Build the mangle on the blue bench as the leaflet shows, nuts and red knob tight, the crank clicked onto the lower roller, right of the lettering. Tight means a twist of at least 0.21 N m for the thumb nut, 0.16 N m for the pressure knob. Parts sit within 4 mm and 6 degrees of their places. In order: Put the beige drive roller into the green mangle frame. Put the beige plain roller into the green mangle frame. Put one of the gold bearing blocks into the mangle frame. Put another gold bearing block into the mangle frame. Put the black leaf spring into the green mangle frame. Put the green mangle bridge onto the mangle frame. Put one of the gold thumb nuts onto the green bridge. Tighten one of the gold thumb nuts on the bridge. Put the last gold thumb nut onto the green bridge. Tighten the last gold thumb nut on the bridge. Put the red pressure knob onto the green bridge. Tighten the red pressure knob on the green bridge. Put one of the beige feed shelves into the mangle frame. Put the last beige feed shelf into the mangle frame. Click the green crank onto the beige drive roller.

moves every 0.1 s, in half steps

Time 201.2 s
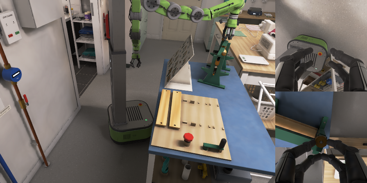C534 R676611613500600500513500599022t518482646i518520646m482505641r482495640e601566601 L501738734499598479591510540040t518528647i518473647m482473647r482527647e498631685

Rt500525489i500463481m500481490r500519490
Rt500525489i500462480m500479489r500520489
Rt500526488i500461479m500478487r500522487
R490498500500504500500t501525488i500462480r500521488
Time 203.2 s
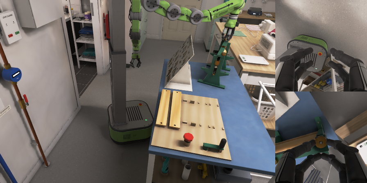C534 R674611611500600500571500571023t518480647i518520647m482506642r482494642e601569600 L501738734499598479591510540040t518528647i518473647m482473647r482527647e498631685

Rt501515495i499479492m500493497r500507497
Rt501518493i498475489m500490495r500510495
Ri498475489
Rt501513496i499482494m500493497r500507497
Rt500504499i500495499m500498500r500502500
Rt500499500i500501500m500501500r500499500
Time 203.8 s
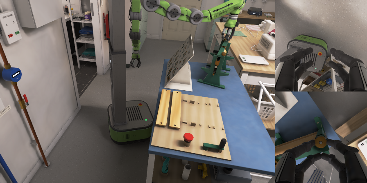C534 R674611611500600500573500568024t517480647i518520647m482506643r482493643e601569600 L501738734499598479591510540040t518528647i518473647m482473647r482527647e498631685

Rt500499500i500501500m500502500r500498500
R496500499t500498500i500502500m500502500r500498500
Rt500498500i500502500m500503500r500497500
Rt501494499i500506499m500510501r500490501
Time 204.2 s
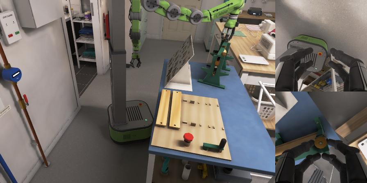C534 R674611611500600500573500568030t517477647i518523647m482509643r482491643e601570600 L501738734499598479591510540040t518528647i518473647m482473647r482527647e498631685

Rt501493500i500506500m500515503r500485503
Rt501496499i500504499m500515503r500486503
Rt501500500i500501500m500511503r500490503
R495494497t500501500r500494502
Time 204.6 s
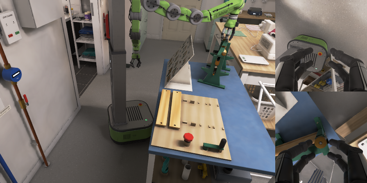C534 R674611611500600500573500568038t519472647i518527646m482524646r482476646e601570600 L501738734499598479591510540040t518528647i518473647m482473647r482527647e498631685

R493480493500498500500t500501500m500503501
R489468485500494500500
R478466469500486500500m500501500r500499500
R468472455500480500500m500501500r500499500
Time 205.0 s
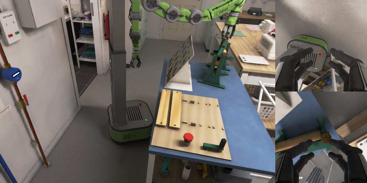C534 R672606608500600500570500571038t519473647i518527646m482526647r482474647e600570598 L501738734499598479591510540040t518528647i518473647m482473647r482527647e498631685

R458482438500472500500
R448490424499466502500
R442498415500462503500e444482458 Le502500501
R439500410500458503500i500501500m500501500r500499500e441478456 Le502500501
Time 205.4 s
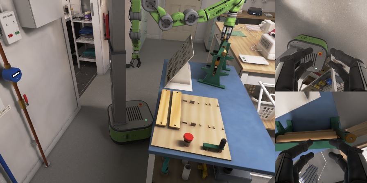C534 R661604591501600500549499587038t519473647i518527646m482527647r482473647e590569590 L501738734499598479591510540040t518528647i518473647m482473647r482527647e498631685

R436502406499456502500t500494500i500506500m500506500r500494500e440480457 Le502500501
R438502405499456502500
R438502405499456502500
R438502405499456502500
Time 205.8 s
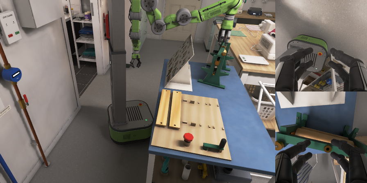C534 R649604571501600500519500598049t519467647i518532647m482532647r482468647e577567581 L501738734499598479591510540040t518528647i518473647m482473647r482527647e498631685

R438502405499456502500
R437502402498456503500e459500464
R438504405498456503500e465510466
R438506405499456502500e468514465
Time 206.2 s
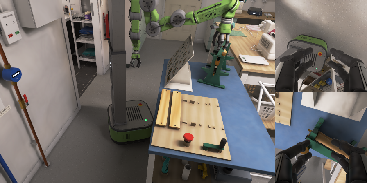C534 R636605551501600500487500599049t519467647i518533646m482533647r482468647e568568574 L501738734499598479591510540040t518528647i518473647m482473647r482527647e498631685

R439512406499456502500e467514467 Le500496503
R438518407499456502500e470514466
R440524409499458502500e471518468
R440530411499460502500e473522469
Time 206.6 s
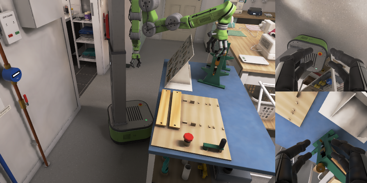C534 R624609531500600500457500590049t519467647i518533646m482533647r482467647e561571567 L501738734499598479591510540040t518528647i518473647m482473647r482527647e498631685

R440532411499458502500e476526468 Le500496503
R440534411499458502500e476522468
R441536410500458500500
R440536411498460499500
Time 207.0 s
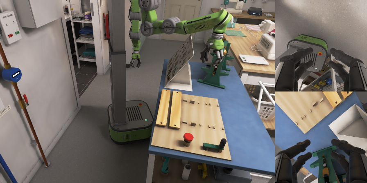C534 R612617512500600501432499573049t519467647i518533646m482533647r482467647e556576560 L501738734499598479591510540040t518528647i518473647m482473647r482527647e498631685

R440532411498460499500
R440534411497458500500
R442534412498458499500
R442534412498458499500
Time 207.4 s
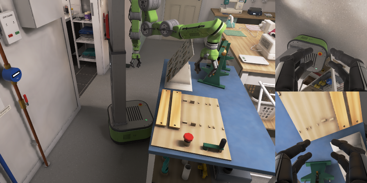C534 R600624494500600501413500550049t519467647i518533646m482533647r482467647e552577552 L501738734499598479591510540040t518528647i518473647m482473647r482527647e498631685

R442532412498460499500
R442532412497460500500
R440532411497460500500e487508449
R442534412498458499500e486512446 Le499506494
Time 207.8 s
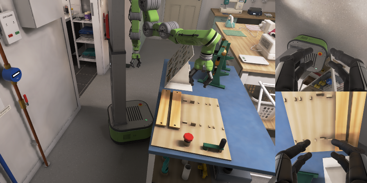C534 R588632475500600501402499522049t519467647i518533646m482533647r482467647e549578542 L501738734499598479591509540040t518528647i518473647m482473647r482527647e498631685

R442534412498458499500e486512444 Le500502497
R443532411497460498500e485502441 Le500496500
R446530418497462498500e486498444 Le499496502
R450526428497466500500e487498449 Le499496502
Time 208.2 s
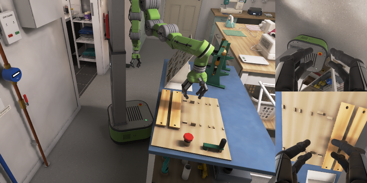C534 R578638459500600501400500496049t519467647i518533646m482533647r482467647e546578528 L501737734499598480591510540040t518528647i518473647m482473647r482527647e498631684

R462518446497474500500
R477512464496482499500
R488504482497490498500
R495500494
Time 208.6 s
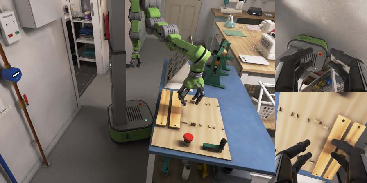C534 R572642450501600501402501481049t519467647i518533646m482533647r482467647e545577522 L501738734499598479591510540040t518528647i518473647m482473647r482527647e498631685

hold
hold
hold
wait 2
R501498506
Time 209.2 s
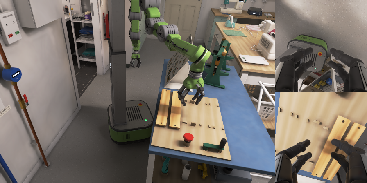C534 R572642450501600500402501481049t519467647i518533646m482533647r482467647e545577522 L501738734499598479591510540040t518528647i518473647m482473647r482527647e498631685

hold
hold
hold
hold
B500499500
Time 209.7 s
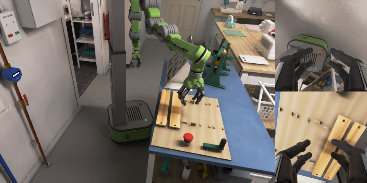C534 R572642450501600500402501481049t519467647i518533646m482533647r482467647e545577522 L501738734499598479591510540040t518528647i518473647m482473647r482527647e498631685

B497493500
B492482500
B487470500
R495506489 B483459500
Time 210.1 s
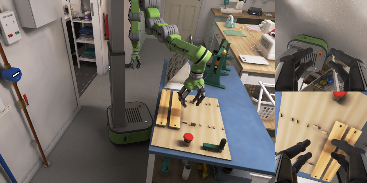C534 R571640442501600499402500481049t519467647i518533646m482533647r482467647e543577515 L499738725499598479591510540040t518528647i518473647m482473647r482527647e497631678

B480452499
R497506490502500501500 B478448499
B477448499
B479451500
